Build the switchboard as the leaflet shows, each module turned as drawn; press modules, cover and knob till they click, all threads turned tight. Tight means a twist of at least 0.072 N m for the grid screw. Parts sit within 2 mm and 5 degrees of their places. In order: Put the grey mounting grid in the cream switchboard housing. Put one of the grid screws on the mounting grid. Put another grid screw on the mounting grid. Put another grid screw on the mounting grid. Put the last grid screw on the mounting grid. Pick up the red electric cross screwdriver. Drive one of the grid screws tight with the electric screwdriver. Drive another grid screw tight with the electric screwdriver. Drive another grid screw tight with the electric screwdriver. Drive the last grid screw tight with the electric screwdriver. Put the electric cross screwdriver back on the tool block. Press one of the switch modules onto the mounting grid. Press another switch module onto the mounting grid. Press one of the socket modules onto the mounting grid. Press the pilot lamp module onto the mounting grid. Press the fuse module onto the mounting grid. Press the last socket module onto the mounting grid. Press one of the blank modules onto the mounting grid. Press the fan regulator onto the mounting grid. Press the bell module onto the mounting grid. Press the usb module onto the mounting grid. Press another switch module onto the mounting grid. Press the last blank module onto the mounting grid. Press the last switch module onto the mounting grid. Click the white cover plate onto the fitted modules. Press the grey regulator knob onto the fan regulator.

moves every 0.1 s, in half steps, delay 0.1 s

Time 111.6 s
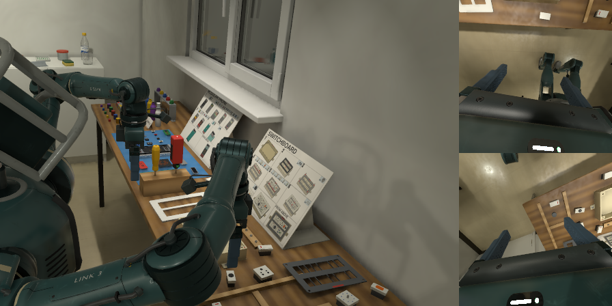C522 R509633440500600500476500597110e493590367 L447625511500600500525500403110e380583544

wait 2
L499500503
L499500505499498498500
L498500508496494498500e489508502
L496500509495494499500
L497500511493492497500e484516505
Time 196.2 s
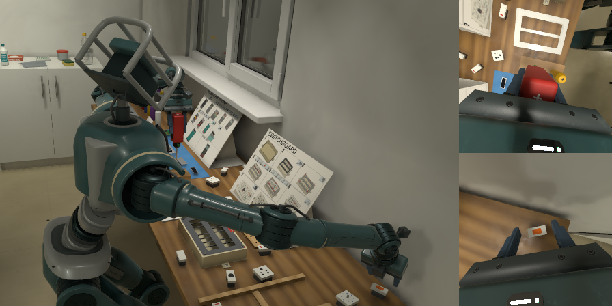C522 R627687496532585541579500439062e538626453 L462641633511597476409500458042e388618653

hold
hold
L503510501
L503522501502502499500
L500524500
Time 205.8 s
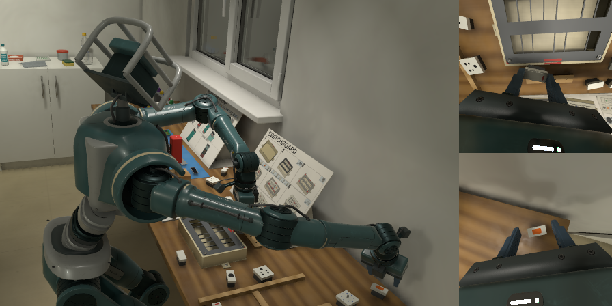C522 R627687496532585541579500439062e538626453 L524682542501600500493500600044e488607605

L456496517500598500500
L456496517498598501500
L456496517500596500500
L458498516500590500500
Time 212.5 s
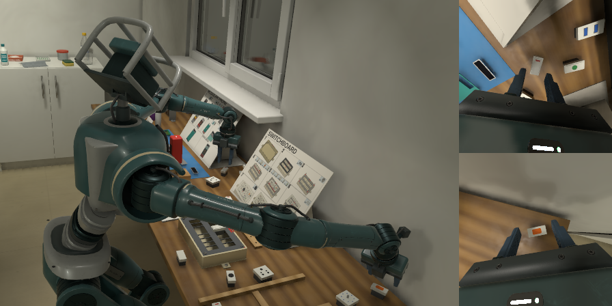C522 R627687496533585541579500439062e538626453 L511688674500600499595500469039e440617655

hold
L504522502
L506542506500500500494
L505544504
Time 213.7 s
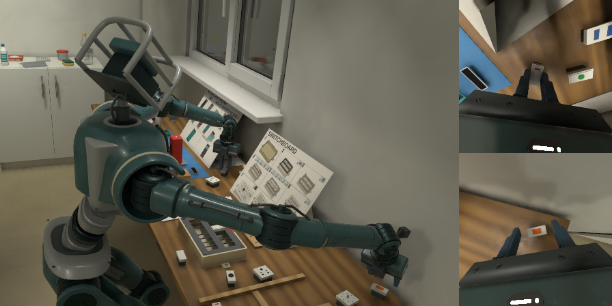C522 R627687496533585541579500439062e538626454 L512697675500600501595500469022e442621654

hold
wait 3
L500486500
L499470498
L497456483500504500500
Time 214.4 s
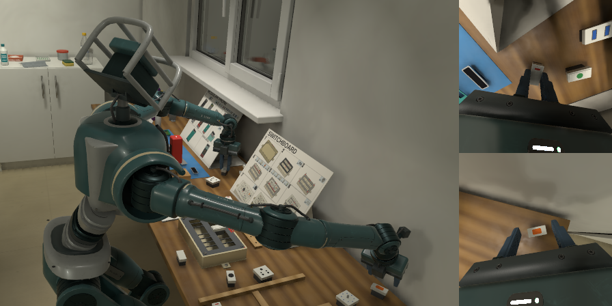C522 R627687496532585541579500439062e538626454 L512695675500600501595500469021e442621654

L496450465498508501500e481472504
L494458443498512501500e481472504
L493472427498514501500e483476503
L491484412500518500500e481488504
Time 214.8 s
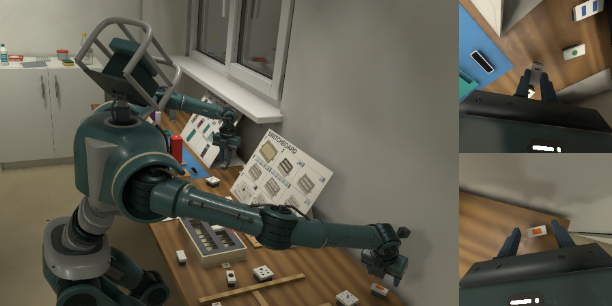C522 R627687496532585541579500439062e538626454 L511686666500600500593500462021e438615655

L490488401500522500500e488492503
L489492397498522501500e497490499
L491494396498522501500e503490498
L490496394498522501500e516492495
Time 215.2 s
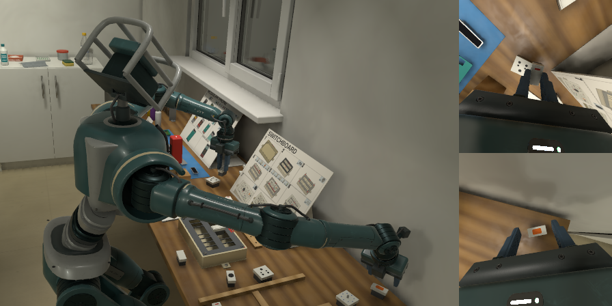C522 R627687496532585541579500439062e538626454 L508683641500600501584500446021e436612656

L488496395498522501500e517490494
L488496395498522501500
L490496394498522501500
L490494394499524498500
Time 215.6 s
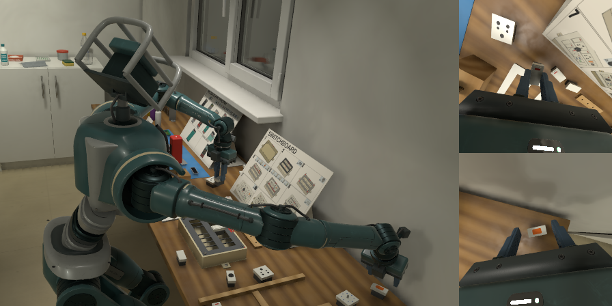C522 R627687496532585541579500439062e538626454 L506682620500600500575500434021e440611654

L490496394499524498500
L490496394498522501500e556488473
L490496394498522501500e563484465
L489494397500522500500
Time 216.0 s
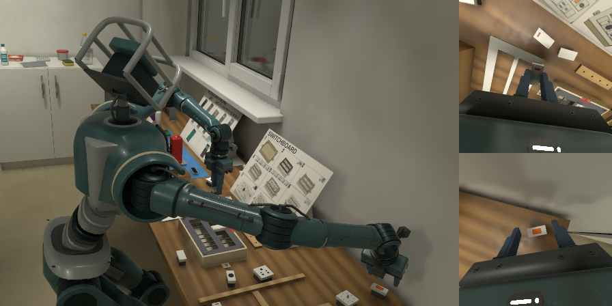C522 R627687496532585541579500439062e538626454 L504681596500600500562500422021e451609650

L489494397500522500500
L491496396498522501500
L490500401498522501500
L493506427499516498500
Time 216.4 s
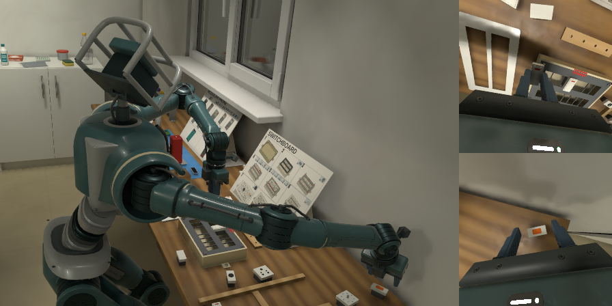C522 R627687496533585541579500439062e538626454 L502680573500600500548500412021e466607639

L497510455499510498500
L499506479
hold
L500500500
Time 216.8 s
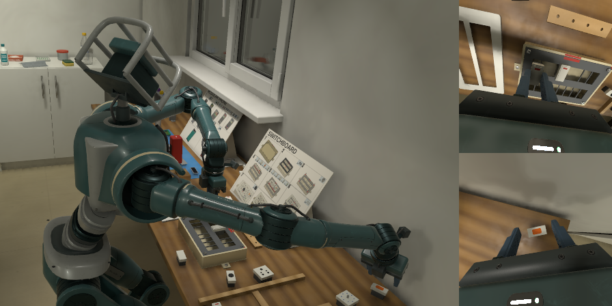C522 R627687496532585541579500439062e538626454 L501681564501600499542499409021e473608632

hold
L500504500
L500516500
L500530500501500502500
L500532500
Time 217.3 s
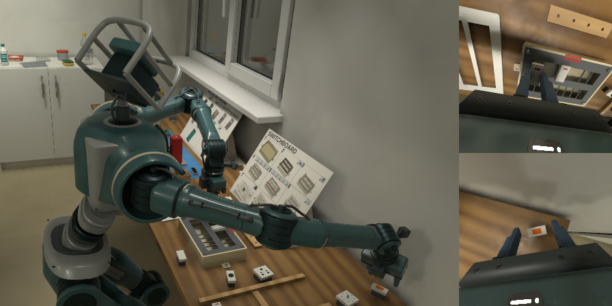C522 R627687496533585541579500439062e538626454 L501683564501600499542499409021e473609632

L500528500
L500516500
hold
hold
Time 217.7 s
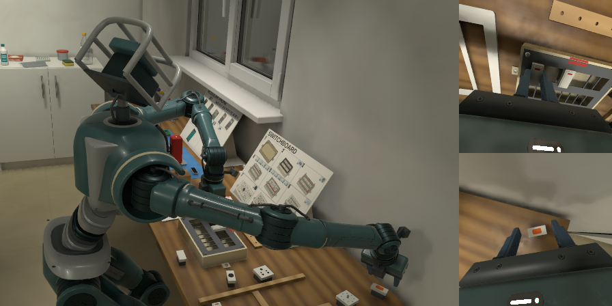C522 R627687496533585541579500439062e538626454 L501688564500600500542500409021e475612631

hold
L500512500e502500499
L500522500e503506498
L500526500e503512498
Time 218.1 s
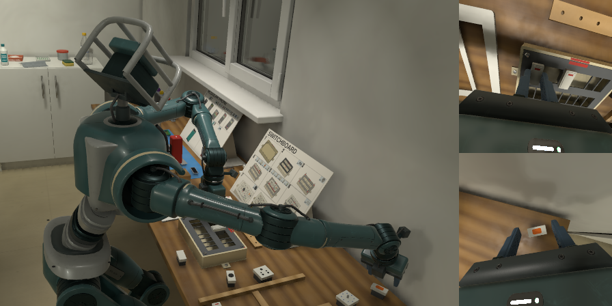C522 R627687496533585541579500439062e538626454 L501690564500600500542500409021e475612631

L500530500
L500524500
hold
hold
L500510500
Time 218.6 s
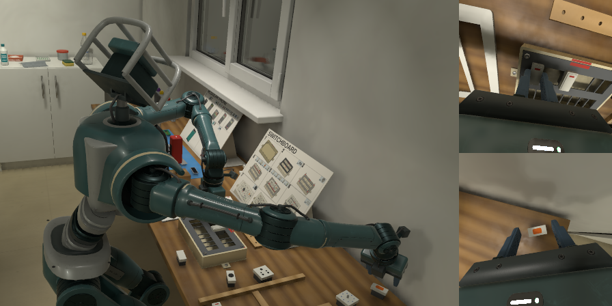C522 R627687496533585541579500439062e538626454 L501691564501600500542500409021e475612631

L500500500
L500496500
hold
hold
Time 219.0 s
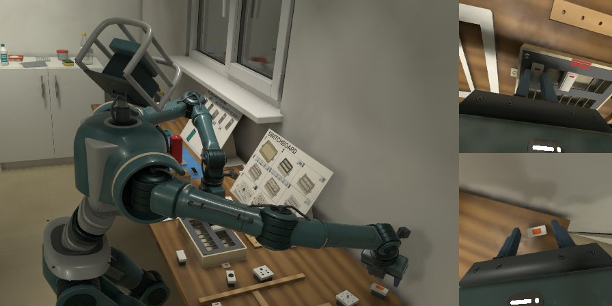C522 R627687496533585541579500439062e538627453 L501691564500600500542500409021e475612631

hold
L500496500500500500510
L500496500500500500507
hold
hold
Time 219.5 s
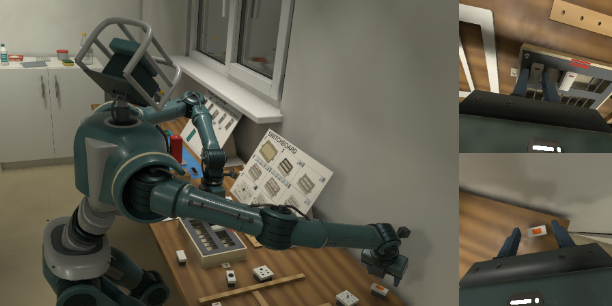C522 R627687496533585541579500439062e538626453 L501690564501600500542500409028e475612631

L500500500
L500488500
L499476503500496500500
L500476519500468500503
L499482538498436501504
